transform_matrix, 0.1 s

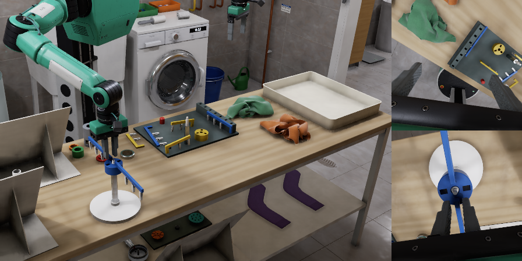R 596 -629 204, 1 0 -100, -40 -92 0, 19. L 653 148 416, 0 0 -100, 0 -100 0, 110. Base. Camera 1459 -1650 1017, -42 77 -48, 87 50 4
right matrix: 0.916 -0.401 0.006 0.596 -0.401 -0.916 -0.002 -0.629 0.006 -0.001 -1.000 0.204; gripper: 0.019
left matrix: 1.000 0.002 -0.002 0.653 0.002 -1.000 0.002 0.148 -0.002 -0.002 -1.000 0.416; gripper: 0.110
base: 0.000 0.000 0.000

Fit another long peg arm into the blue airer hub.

right matrix: 0.929 -0.371 0.009 0.604 -0.371 -0.928 0.012 -0.611 0.004 -0.015 -1.000 0.226
left matrix: 1.000 0.002 -0.002 0.653 0.002 -1.000 0.001 0.148 -0.002 -0.001 -1.000 0.416
